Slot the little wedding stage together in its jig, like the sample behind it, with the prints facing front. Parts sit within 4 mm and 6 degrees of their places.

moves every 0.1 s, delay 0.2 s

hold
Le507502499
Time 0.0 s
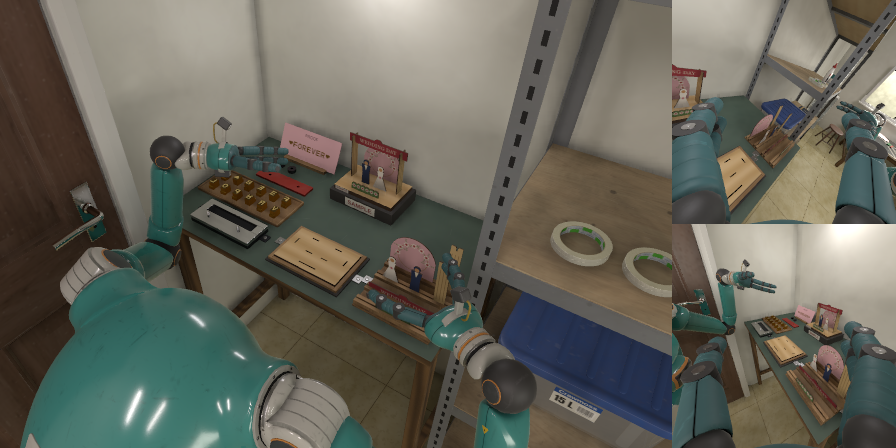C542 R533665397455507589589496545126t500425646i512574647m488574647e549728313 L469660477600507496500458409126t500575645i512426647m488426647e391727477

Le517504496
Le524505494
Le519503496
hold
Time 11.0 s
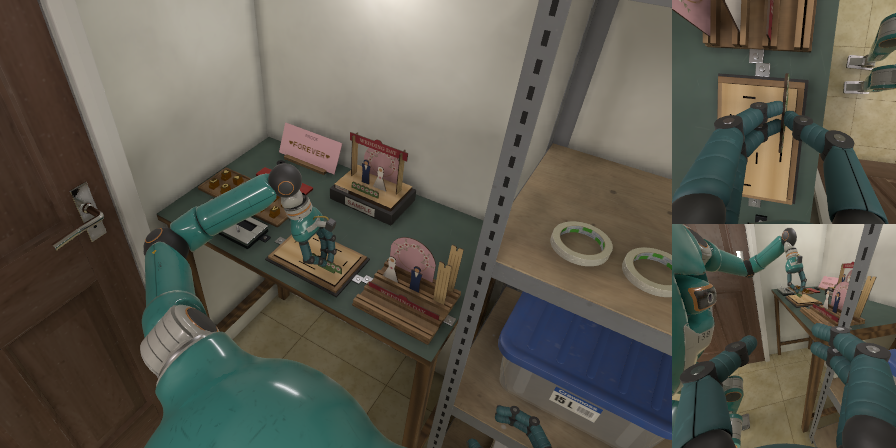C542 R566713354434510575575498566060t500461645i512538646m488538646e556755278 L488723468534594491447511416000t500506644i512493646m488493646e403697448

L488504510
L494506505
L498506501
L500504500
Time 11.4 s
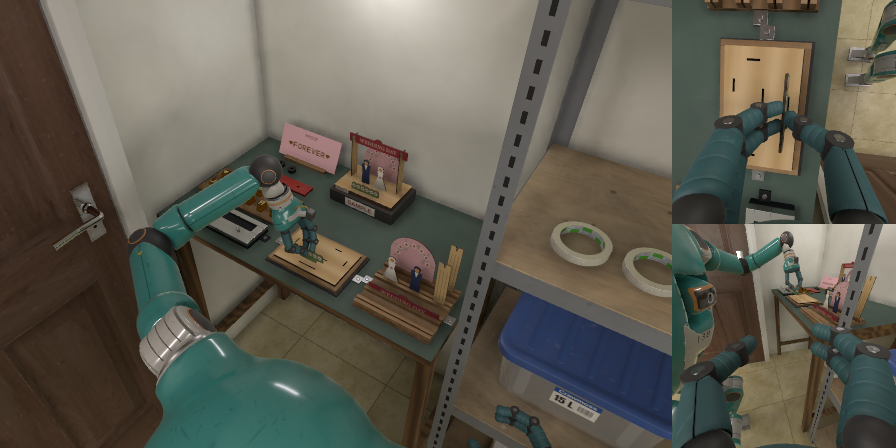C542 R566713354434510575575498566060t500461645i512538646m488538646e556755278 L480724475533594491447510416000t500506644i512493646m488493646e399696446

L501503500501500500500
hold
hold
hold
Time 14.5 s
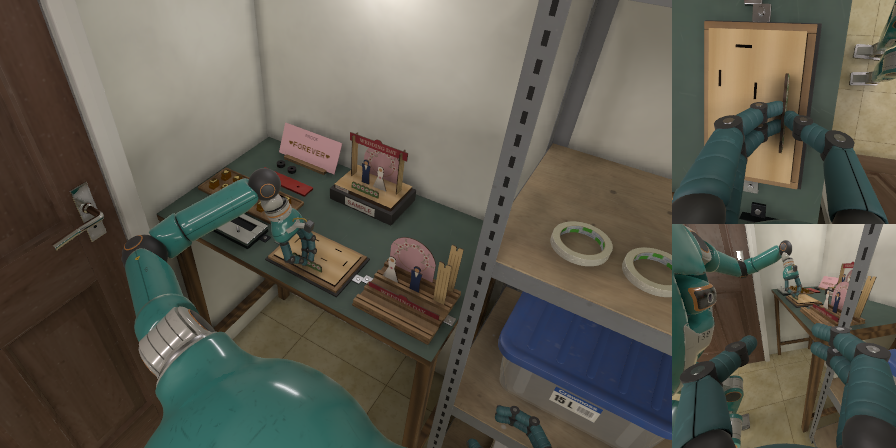C542 R566713354434510575575498566060t500461645i512538646m488538646e556755278 L480732474534594493448512416000t500507644i512493646m488493646e397699444

Lt500503500i500496500m500496500
Lt500506500i500494500m500494500
Lt500507500i500494500m500494500
Li500496500m500496500
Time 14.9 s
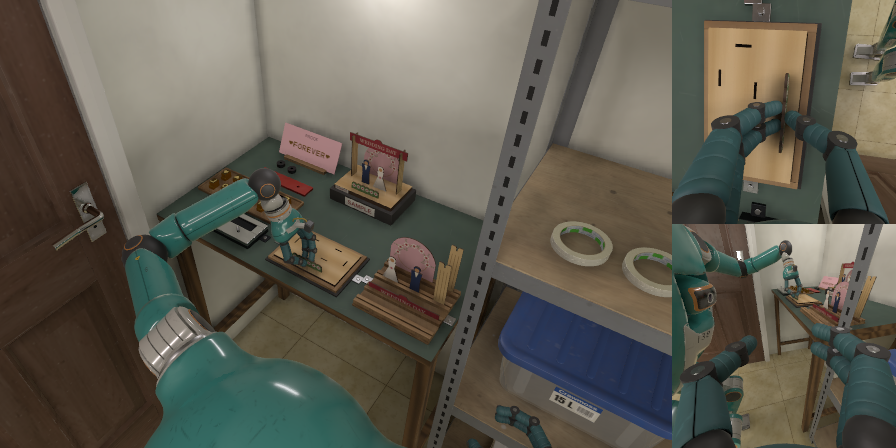C542 R566713354434510575575498566060t500461645i512538646m488538646e556755278 L480732474534594493448512416004t500511645i512489646m488489646e397699444

hold
hold
L501493500t500504500i500496500m500496500
L502481499499500499500t500503501
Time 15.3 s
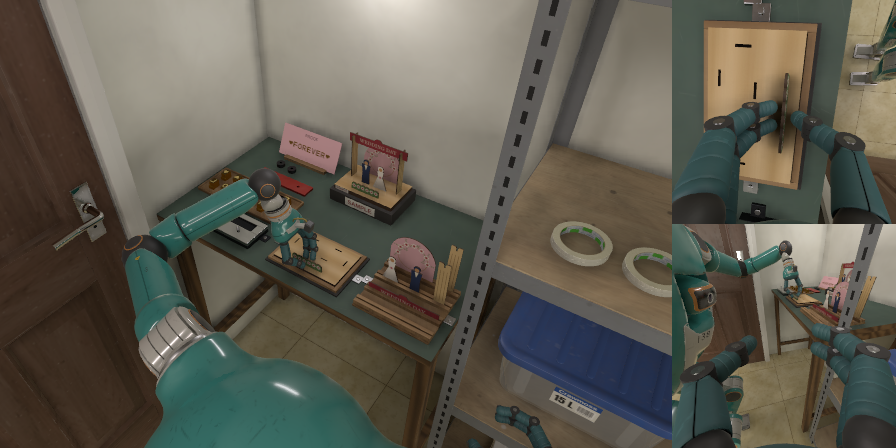C542 R566713354434510575575498566060t500461645i512538646m488538646e556755278 L480732474534594493448512416015t500517645i512485646m488485646e397699444

L513475497497500496500t500503501i500497500
L530479494495500491500
L543485492493500488500
L548487491492499487500
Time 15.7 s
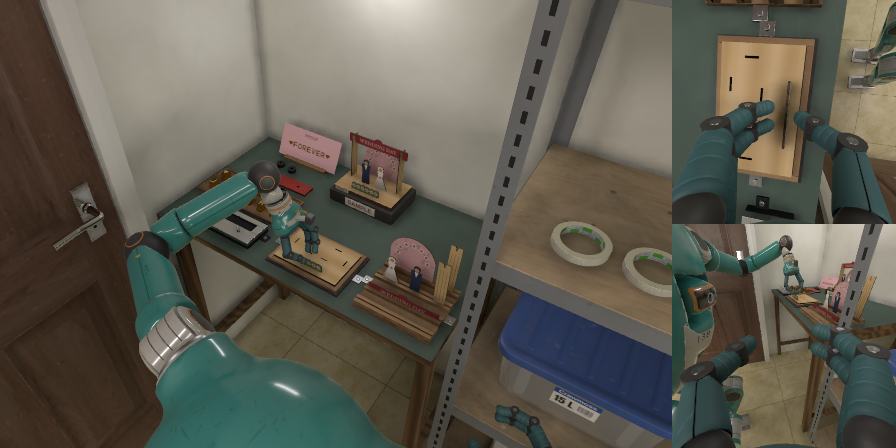C542 R566713354434510575575498566060t500461645i512538646m488538646e556755278 L484724473538592490449512415022t500520646i512481646m488481646e402698447

L549487490492499487500
L548487490492499487500
L548488490492499487500
L547488490493499487500
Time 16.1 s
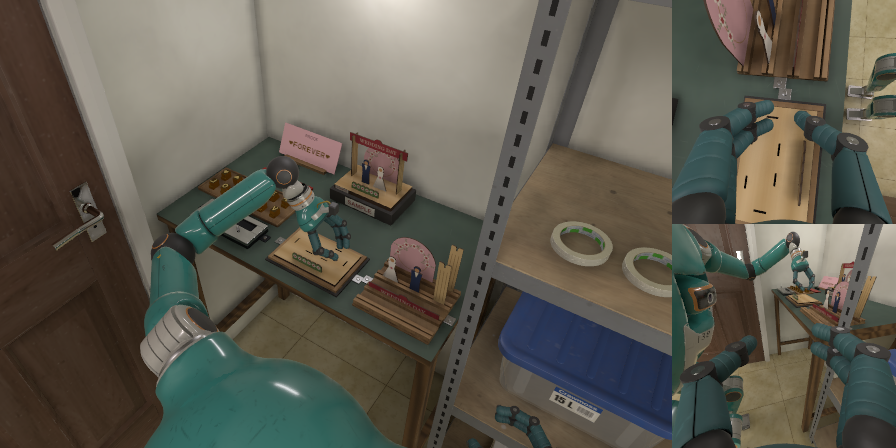C542 R566713354434510575575498566060t500461645i512538646m488538646e556755278 L506718469555581480452512413022t500520646i512481646m488481646e416704451

L541490492494499488500
L532492494495500491500
L522494496496500494500
L514496497
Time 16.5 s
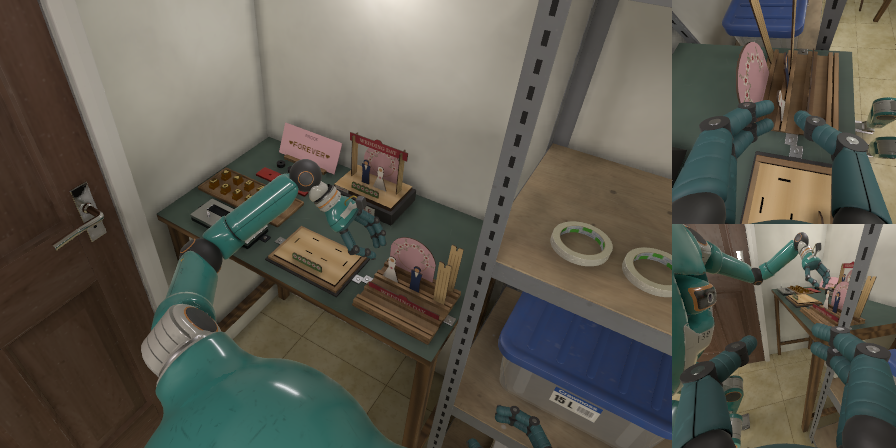C542 R566713354434510575575498566060t500461645i512538646m488538646e556755278 L525713465569567473455511411022t500520646i512481646m488481646e428709451

L508498498
L504499499500500499500
hold
L500500500
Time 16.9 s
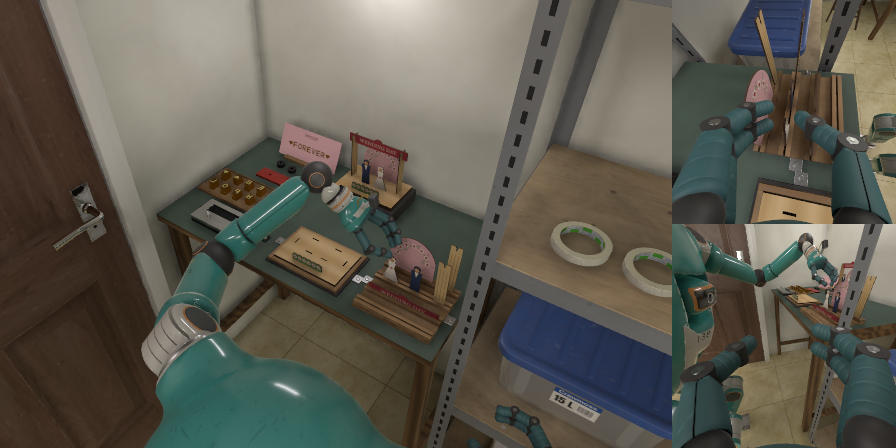C542 R566713354434510575575498566060t500461645i512538646m488538646e556755278 L531711464571564471455510411022t500520646i512481646m488481646e431710451

hold
hold
hold
L500510501
L499519501t500499500
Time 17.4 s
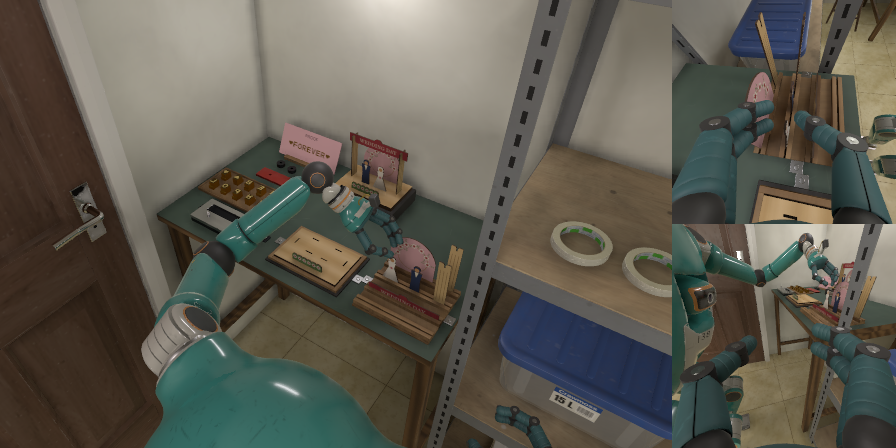C542 R566713354434510575575498566060t500461645i512538646m488538646e556755278 L531711464572563471455511411022t500520646i512481646m488481646e431710451

L499523501t500496499i500502500m500502500
L499524501t500497500i500503500m500503500
L500525501t500496498i500503499m500503499
L500524501t500490497i500507498m500507498
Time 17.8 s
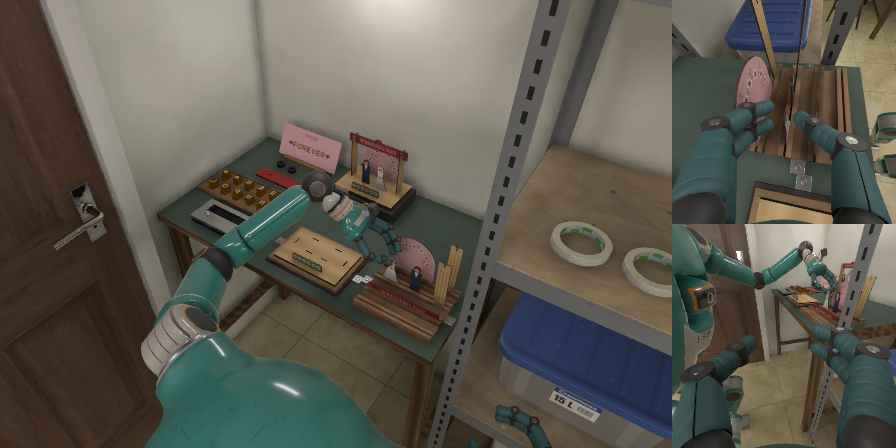C542 R566713354434510575575498566060t500461645i512538646m488538646e556755278 L531720464572563471455510411018t500518645i512482646m488482646e429715449

L500522500t500498500i500501500m500501500
L500517500t500495499i500504499m500504499
L500509500t500502501i500499501m500499501
Lt500504501i500499501
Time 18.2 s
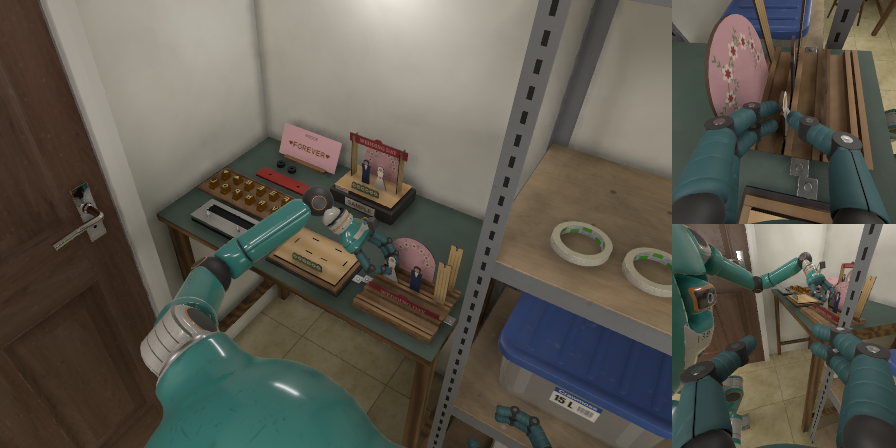C542 R566713354434510575575498566060t500461645i512538646m488538646e556755278 L531730464572563471455510411009t500512644i512486646m488486645e428719447

L500500500
Lt500498501i500503501m500503501
Lt500497501i500504501
Lt500496500i500505500m500504500
